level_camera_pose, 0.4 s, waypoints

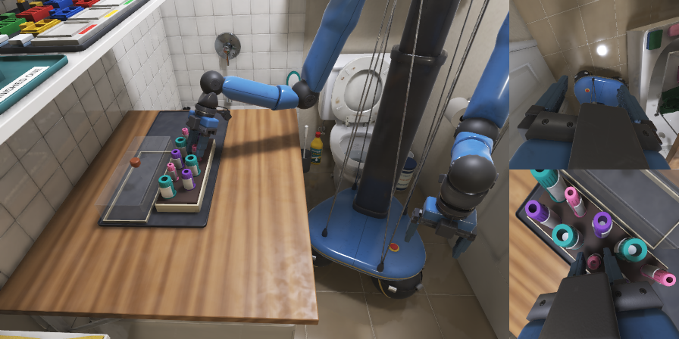R -220 597 788, -33 87 -37, -75 0 66, 35. L 401 628 432, 0 100 0, -89 0 46, 94. Camera 683, -3 66 75, 100 4 0
R445649447467587463425500566035 L600657358500600500411500546094

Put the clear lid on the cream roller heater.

R440631445465586464429500570042
